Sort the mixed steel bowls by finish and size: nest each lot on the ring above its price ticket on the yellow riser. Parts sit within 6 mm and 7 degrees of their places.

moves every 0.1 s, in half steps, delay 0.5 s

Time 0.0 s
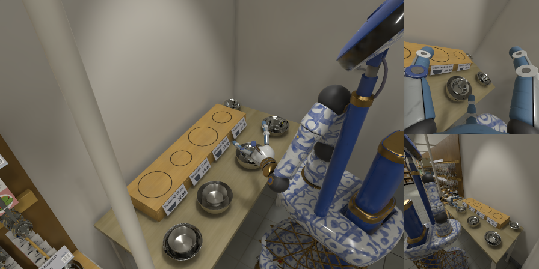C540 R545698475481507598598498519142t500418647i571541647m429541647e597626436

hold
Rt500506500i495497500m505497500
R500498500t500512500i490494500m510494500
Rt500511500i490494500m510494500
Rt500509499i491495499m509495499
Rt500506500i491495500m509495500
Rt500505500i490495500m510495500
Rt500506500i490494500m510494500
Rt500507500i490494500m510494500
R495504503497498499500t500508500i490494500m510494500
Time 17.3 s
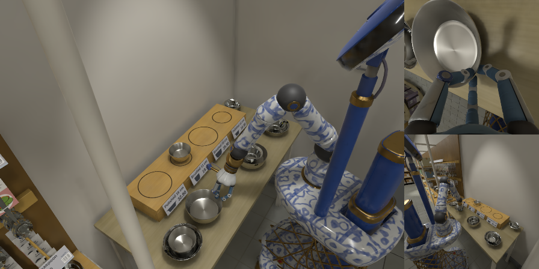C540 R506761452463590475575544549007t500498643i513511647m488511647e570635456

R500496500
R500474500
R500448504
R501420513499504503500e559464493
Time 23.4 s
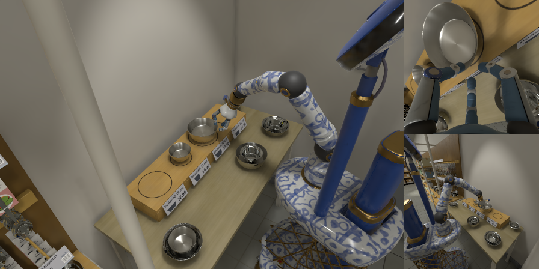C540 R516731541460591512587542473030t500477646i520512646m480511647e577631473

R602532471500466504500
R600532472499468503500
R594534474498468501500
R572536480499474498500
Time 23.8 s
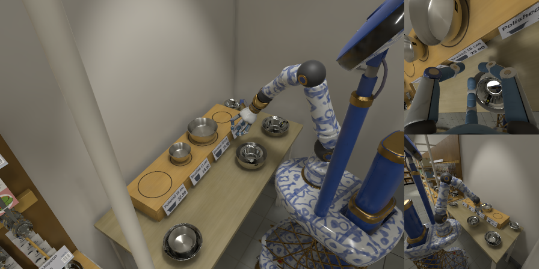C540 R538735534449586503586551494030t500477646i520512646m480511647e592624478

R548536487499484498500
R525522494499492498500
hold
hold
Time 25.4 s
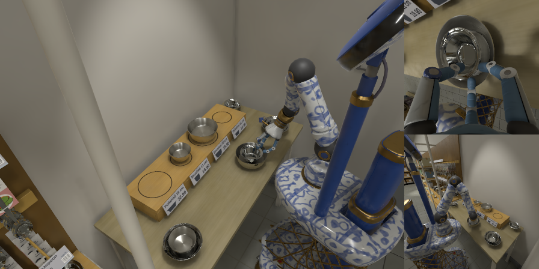C540 R565755521448583482579555525030t500477646i520512646m480511647e587631494

hold
Rt500505500i496498500m505497500
hold
Rt500505500i496498500m505497500
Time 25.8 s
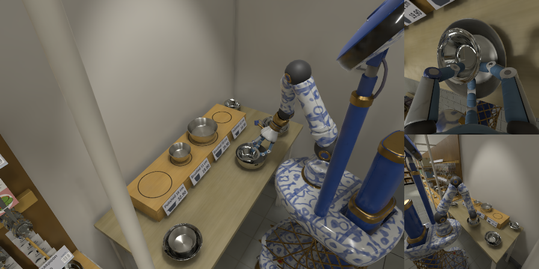C540 R560758519448583483579555525030t500477646i520512646m480511647e585632494

Rt500505500i496497500m505497500
Rt500505500i496497500m505497500
Rt500505500i496497500m505497500
Rt500505500i495497500m506497499
Rt500505500i495497500m506497499
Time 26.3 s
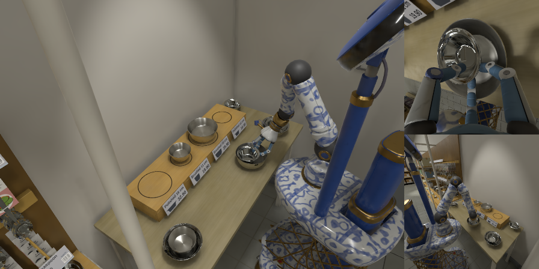C540 R560757519447583483579555525024t500480646i518511647m483510647e585632494

Rt500505500i495497500m505497500
Rt500499500i495497500m500499500
Rt500499499i494497499
Rt500506498i494497497m506496497
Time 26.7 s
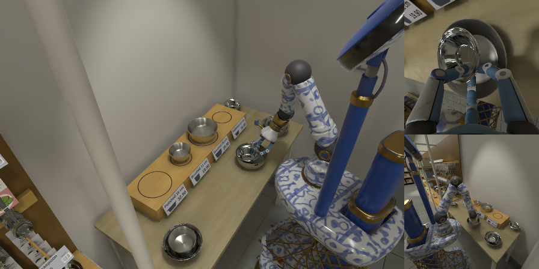C540 R560757519447583483579555525012t500486646i514508647m488507647e585632494

Rt500516493i486491490m517490489
Rt500523487i476486480m527485480
R500488500t500524485i474484477m528483476
R500468500i474484477m528483476
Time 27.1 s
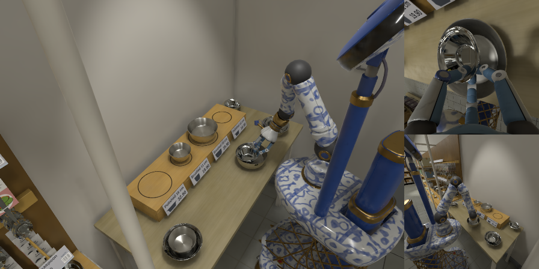C540 R560757519447583483579555525004t500489647i509505648m493505648e585632494

R498442501
R495420508500502500500
R487418524500510500500
R476434549498522501500
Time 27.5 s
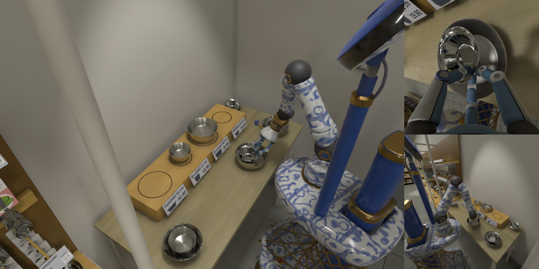C540 R560758519447583483579555525000t500491647i506504646m494504646e585632494

R468456566498530501500
R465476573500532500500
R464486576501534502500e468512510
R462490577501534502500
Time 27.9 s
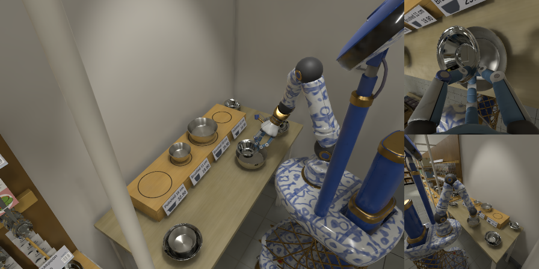C540 R559746519448583483580555525000t500492646i505504646m495504646e594625486

R462492577500534500500
R462492577500534500500
R462490577503534501500
R462490577503536501500
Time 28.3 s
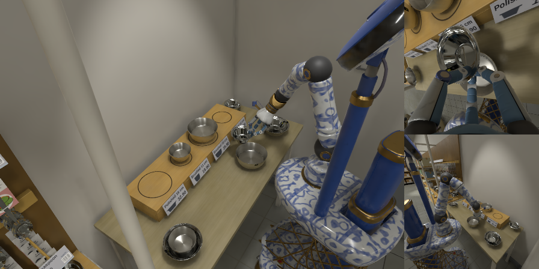C540 R553736533446584493583554508000t500492646i505504646m495504646e597624482

R461490575501536502500
R461492575500534500500
R464492576502534499500
R463492574503534501500e449536512
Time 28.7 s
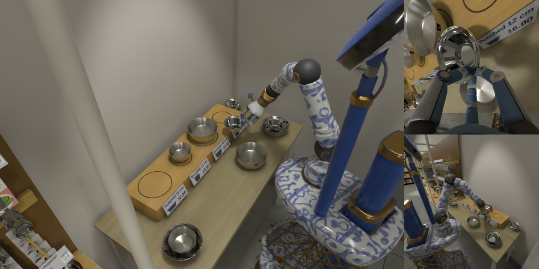C540 R545734550447584507583554487000t500492646i505504646m495504646e588627486

R468498564501528502500
R475510548501520502500
R485512530503514501500
hold
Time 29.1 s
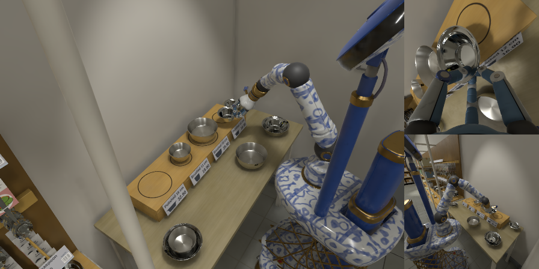C540 R537732568451585520578553466000t500492646i505504646m495504646e580633489

R500502500500502500500
hold
hold
R499518498503500505500
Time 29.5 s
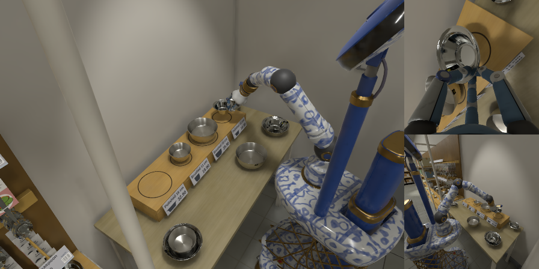C540 R529732583457585531569553450000t500492646i505504646m495504646e569641492

R498536497505500509500
R500542500
R502538499502500503500
R502528499501500502500
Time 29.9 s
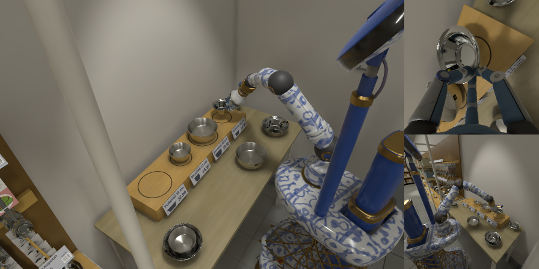C540 R529733583458585532568553449000t500492646i505504646m495504646e569641492

R500516500
R499508498
hold
hold
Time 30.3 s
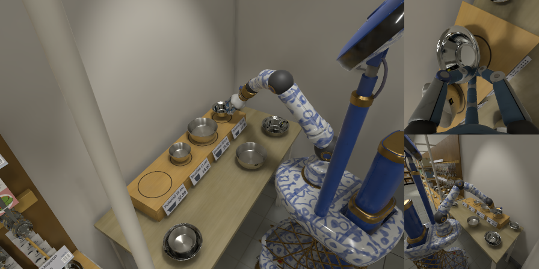C540 R529740583455583533566556450000t500492646i505504646m495504646e569643496

hold
R500500500t500518489i480487484m522487483
Rt500506497i493495496m508495496
Rt500499500i501500500m499500500
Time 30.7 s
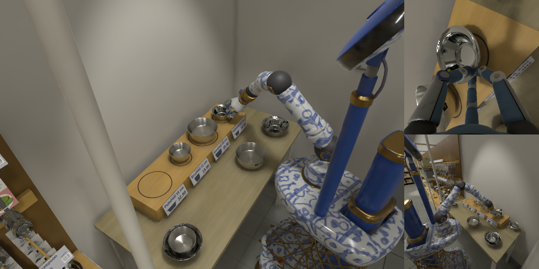C540 R529744583454582534565557450000t500492646i505504646m495504646e569644497

Rt500499500i501501500m499501500
Rt500499499i501501499m499501499
Rt500498499i501501499m498501499
Rt500495500i504502500m495503500
Rt500489500i510505500m490505500
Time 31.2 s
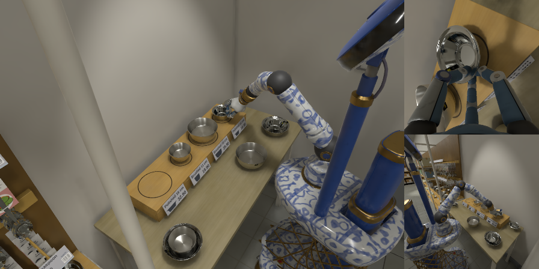C540 R529744583454582534565557450001t500490647i506505646m494504647e569644497

Rt500490500i511505500m489506500
Rt500493500i509504501
hold
hold
hold
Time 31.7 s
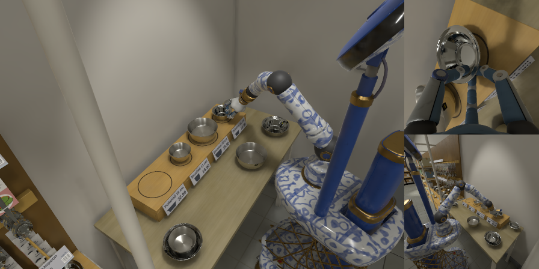C540 R529744583454582534565557450009t500486647i509507646m490507646e569644497

hold
R508496493499502498500
R515490486499506498500
R517482485499506498500
R518474487498506497500
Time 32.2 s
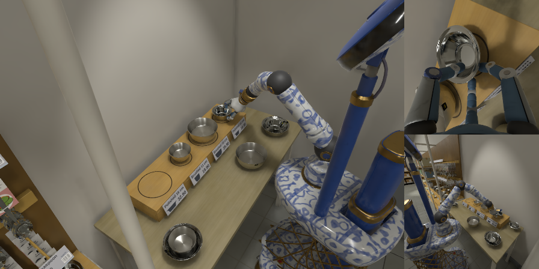C540 R529744583454582534565557450029t500477647i519511647m481512646e569644497

R529462482498508497500
R546452479499508498500
R570474481499508498500
R590502483500508500500
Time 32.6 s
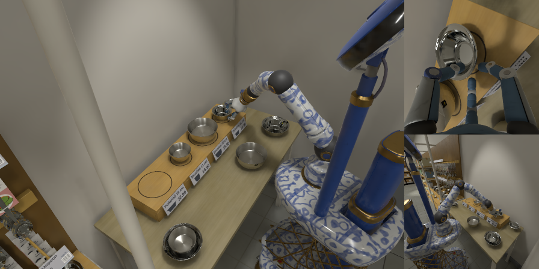C540 R531742581456583535564556448030t500477647i519511647m480512646e570642495

R600516484502508499500
R604518482502508499500e540482501
R602520483500508500500e535486504
R602520483500508500500e533488508
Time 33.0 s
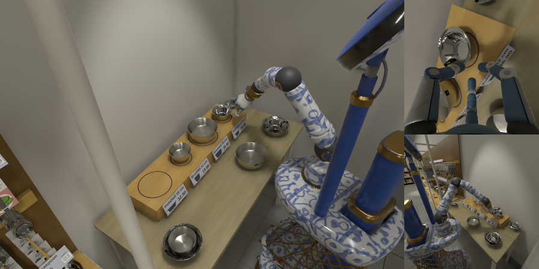C540 R539734577459584536562555444030t500477647i519511647m480512646e575636489

R602520483500506500500
R601520481500506500500
R601520481499508498500
R602520483499508498500
